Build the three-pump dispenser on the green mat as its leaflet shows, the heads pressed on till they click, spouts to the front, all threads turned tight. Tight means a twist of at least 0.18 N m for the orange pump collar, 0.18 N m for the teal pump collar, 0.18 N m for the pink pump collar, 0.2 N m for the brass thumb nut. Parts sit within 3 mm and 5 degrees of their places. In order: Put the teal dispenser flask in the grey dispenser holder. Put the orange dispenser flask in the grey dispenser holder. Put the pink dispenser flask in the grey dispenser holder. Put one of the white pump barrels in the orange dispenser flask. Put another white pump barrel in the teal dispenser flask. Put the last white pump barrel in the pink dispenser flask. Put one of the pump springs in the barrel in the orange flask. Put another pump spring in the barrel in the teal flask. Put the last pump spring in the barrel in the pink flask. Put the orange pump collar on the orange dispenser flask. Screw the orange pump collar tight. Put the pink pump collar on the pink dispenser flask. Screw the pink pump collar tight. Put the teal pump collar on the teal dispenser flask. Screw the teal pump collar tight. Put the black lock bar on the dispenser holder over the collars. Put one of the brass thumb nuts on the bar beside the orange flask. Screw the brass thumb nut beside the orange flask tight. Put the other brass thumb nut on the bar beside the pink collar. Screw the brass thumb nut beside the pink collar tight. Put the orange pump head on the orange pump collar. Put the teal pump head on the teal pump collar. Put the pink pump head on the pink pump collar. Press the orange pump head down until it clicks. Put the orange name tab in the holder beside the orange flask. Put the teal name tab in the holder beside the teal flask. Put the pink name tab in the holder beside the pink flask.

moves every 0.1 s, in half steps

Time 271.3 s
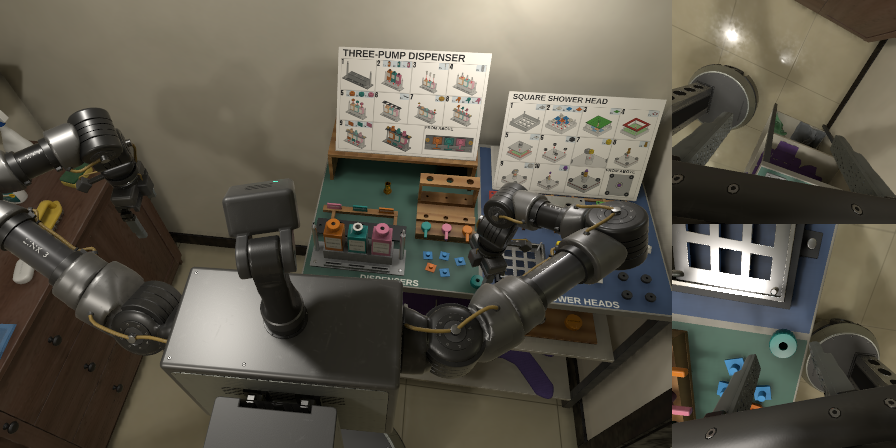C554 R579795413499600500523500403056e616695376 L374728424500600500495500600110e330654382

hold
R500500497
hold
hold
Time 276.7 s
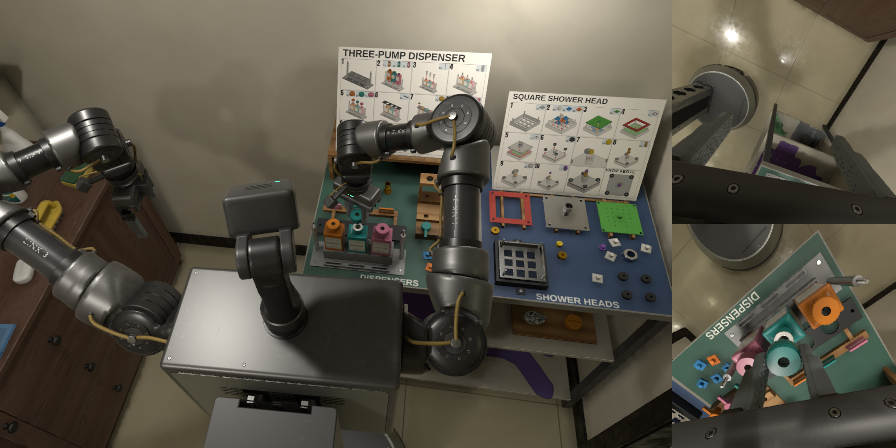C554 R498759440501600503417499556035e548661415 L374728424500600500495500600110e330654382

R500512497517500490500
R500514497521500486500
R498518499525500484500
R498520499526500482500
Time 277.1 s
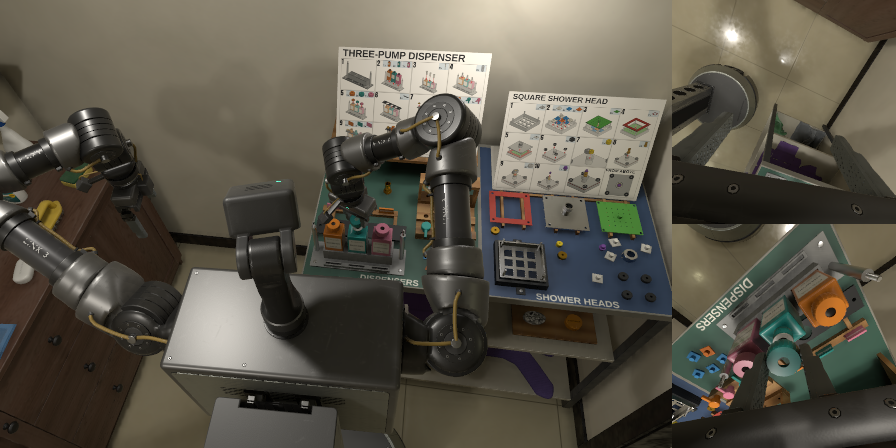C554 R498763439511598519417499556035e541660415 L374728423500600500495500600110e330654382

R497518498523500482500
R497514498522500484500
R500510497518500489500
R501508498513500492500
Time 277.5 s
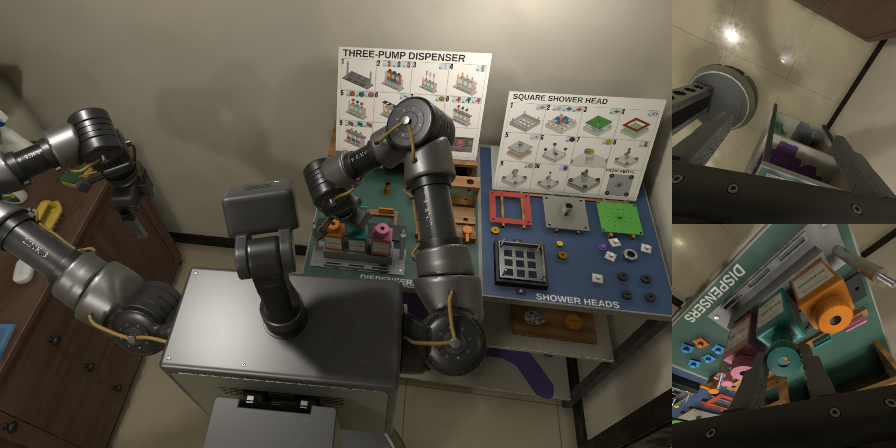C554 R498765439521592532417499556035e529661416 L374728424500600500495500600110e330654382

R501508498
R502510501
hold
R503504502
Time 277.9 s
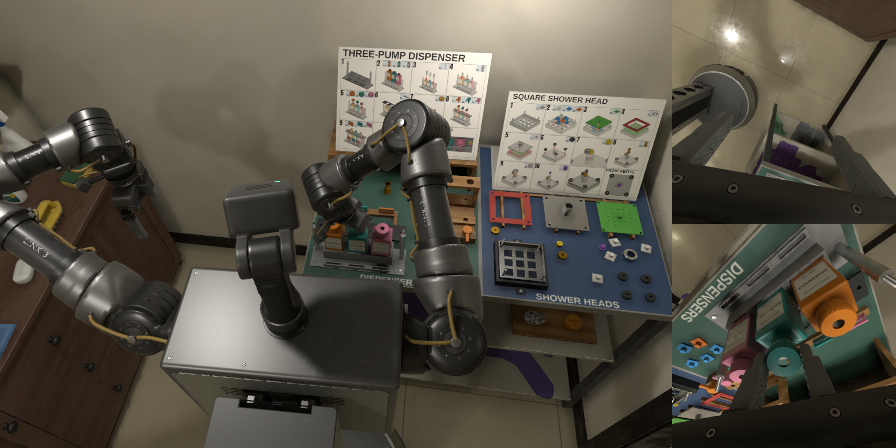C554 R498767439522591534417499556035e527663416 L374728424500600500495500600110e330654382

R505500504
R505500504497500500500
R503502502487500508500
R502504501475500516500
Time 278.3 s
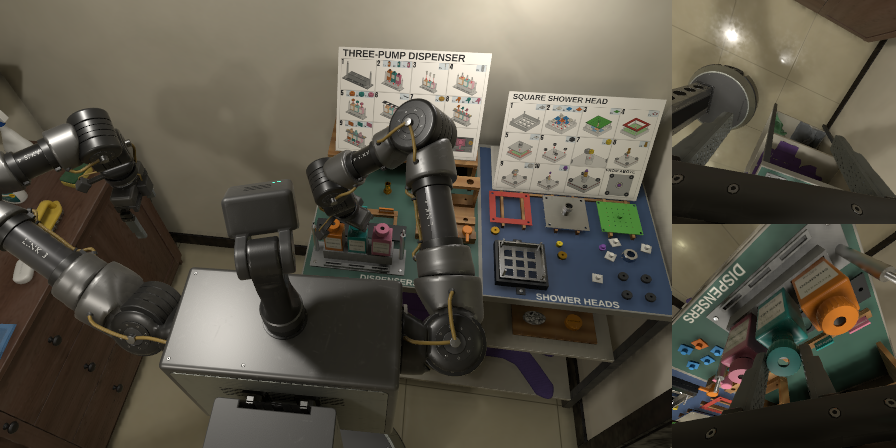C554 R498768440519594528417500556035e530663417 L374728423500600500495500600110e330654382

R502506501469500522500
R502506501469500522500
R500506500469500522500
R498504499472500521500
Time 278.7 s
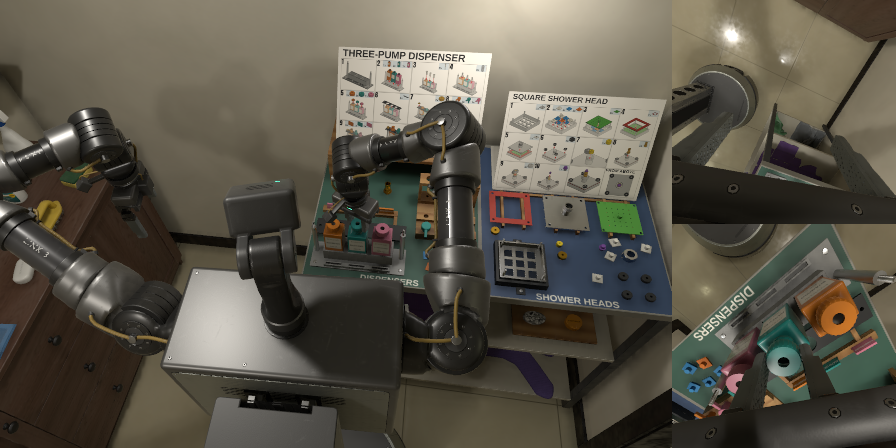C554 R498769440503600505417499556035e544667417 L374728423500600500495500600110e330654382

R498502499483500512500
hold
hold
R498500499500500500500
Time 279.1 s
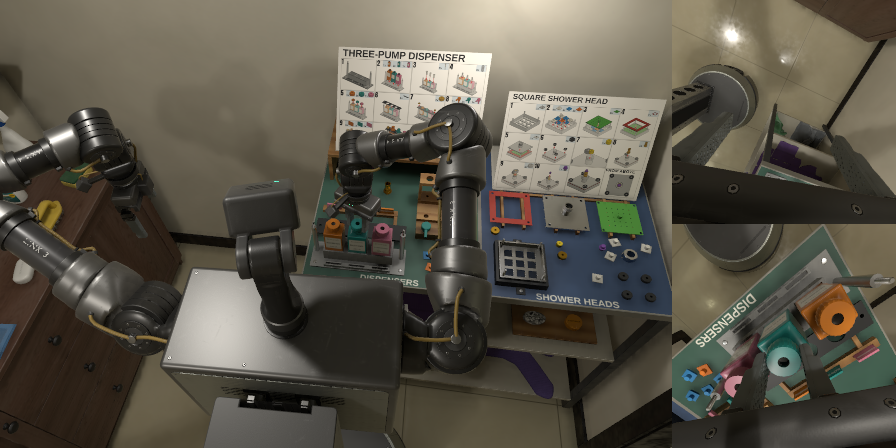C554 R498769440499600501417499556035e548668417 L374728424500600500495500600110e330654382

R500500500
R500502500
R500504500500506500500
R500502500500536500500
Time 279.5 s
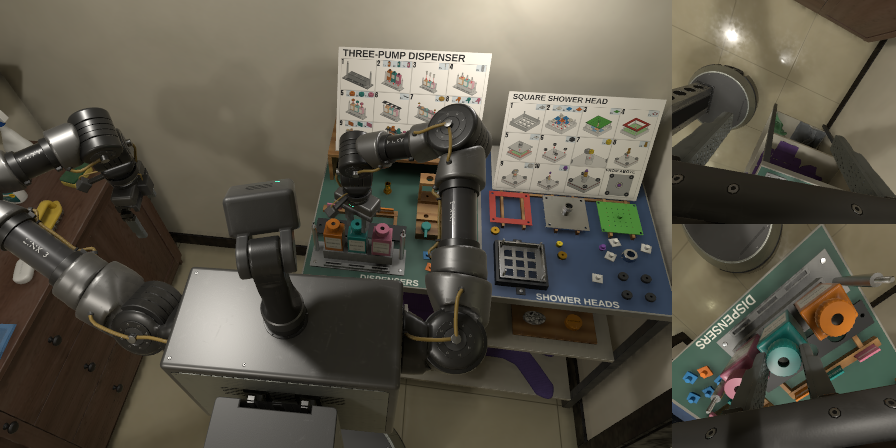C554 R498770440499600500420499560035e548669418 L374728424500600500495500600110e330654382

R501500498500570500500
R500500500500598500500
R500500500499612502500e510516503
R500500500499618502500
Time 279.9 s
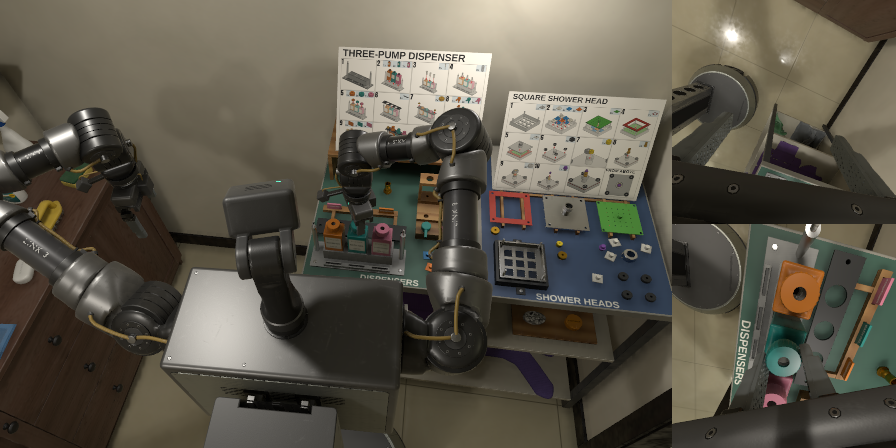C554 R498770440500600500481500598035e549672418 L374728424500600500495500600110e330654382

R500500497502618501500
R500500497502620501500
R500500500499620502500
R500500500499620502500e502506501
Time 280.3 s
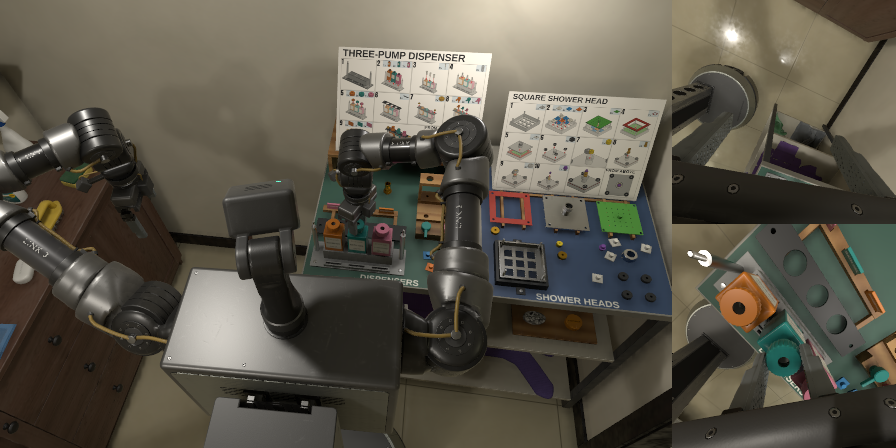C554 R498770440499600500565500576035e552678419 L374728424500600500495500600110e330654382

R498500499500620500500e500498500
R498500499500620500500e496492499
R498500499499620502500e498496499
R498498499499620502500
